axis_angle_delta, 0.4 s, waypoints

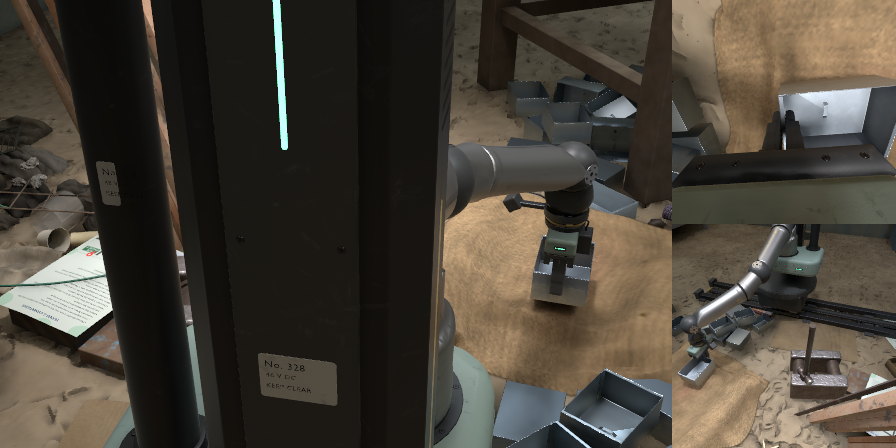R 694 -190 119, 0 0 -100, 99 -10 0, 4. Base. Camera -545 -113 951, 84 20 -51, 23 -97 -2

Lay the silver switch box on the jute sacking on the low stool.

position: 0.0 0.1 -0.1; rotation: 0.03 -1.00 0.06 0.4; gripper: 0.0
base: 0.0 0.0 0.0
